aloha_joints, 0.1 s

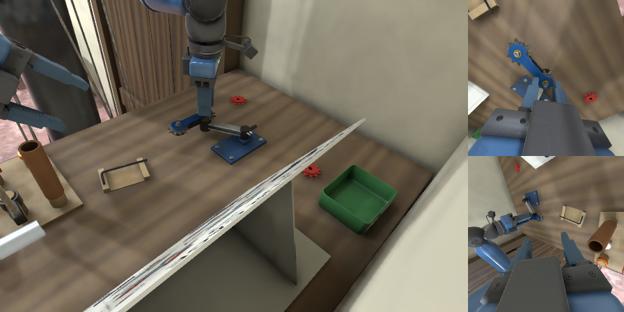R joints 9 -7 119 49 -110 9, 380 -100 1024, 2 72 -70, 3 -70 -72, 60. L joints -8 -10 112 0 -102 -130, 368 174 902, 0 0 -100, -66 75 0, 30. Torso joints 798. Base. Camera 808 -184 1276, -51 53 -68, 68 73 6
[-0.142, -0.178, 1.948, 0.003, -1.772, -2.275, 0.32, 0.149, -0.128, 2.074, 0.858, -1.915, 0.152, 0.64, 0.798, 0.000, 0.000, 0.000]

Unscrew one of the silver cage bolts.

[-0.142, -0.177, 1.947, 0.002, -1.772, -2.768, 0.00, 0.149, -0.128, 2.074, 0.858, -1.915, 0.152, 0.64, 0.798, 0.000, 0.000, 0.000]
